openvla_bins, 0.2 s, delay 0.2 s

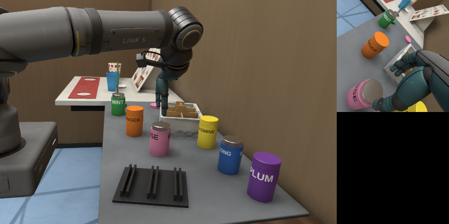R -16 -12 615, -7 95 29, -16 -30 94, 58, tips 13 4 104, 17 75 105, 3 75 105. Base. Camera 293, 7 -95 -29

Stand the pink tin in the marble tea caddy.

128 128 128 128 128 128 183 128 128 128 128 128 128 128 128 128 128 128 128
